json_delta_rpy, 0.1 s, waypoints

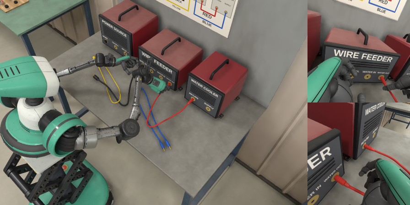R 708 -221 89, 45 18 -87, 24 -97 -8, 47, tips 15 4 123, 15 90 124, 7 43 74, -10 40 66, -21 39 59. L 661 -54 153, 21 -79 -57, -98 -15 -16, 25, tips 16 -19 107, 17 -74 108, 6 -44 75, -10 -40 66, -22 -39 60. Base. Camera -186 -925 1398, 47 40 -79, 67 -74 2

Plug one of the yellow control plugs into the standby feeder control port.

{"right": {"position": {"x": -14.7, "y": 1.4, "z": 2.6}, "rotation": {"roll": -0.8, "pitch": 0.7, "yaw": 9.8}, "thumb": {"thumb_x": 0.0, "thumb_y": -0.1, "thumb_z": 0.0}, "index": {"index_x": 0.1, "index_y": -0.4, "index_z": -0.2}, "middle": {"middle_x": 0.0, "middle_y": 0.0, "middle_z": -0.3}, "ring": {"ring_x": -0.1, "ring_y": 0.0, "ring_z": 0.1}, "little": {"little_x": 0.2, "little_y": 0.0, "little_z": 0.1}}, "left": {"position": {"x": 0.0, "y": 0.4, "z": 0.1}, "rotation": {"roll": 0.0, "pitch": 0.0, "yaw": 0.4}, "grip": 0.25, "thumb": {"thumb_x": 0.4, "thumb_y": -0.3, "thumb_z": -0.4}, "index": {"index_x": -0.5, "index_y": -0.9, "index_z": -0.5}, "middle": {"middle_x": 0.0, "middle_y": 0.5, "middle_z": -0.1}, "ring": {"ring_x": -0.1, "ring_y": -0.1, "ring_z": -0.9}, "little": {"little_x": 0.4, "little_y": -0.2, "little_z": 0.2}}, "base": {"forward": 0.0, "left": -0.3, "turn_left": 0.0}}
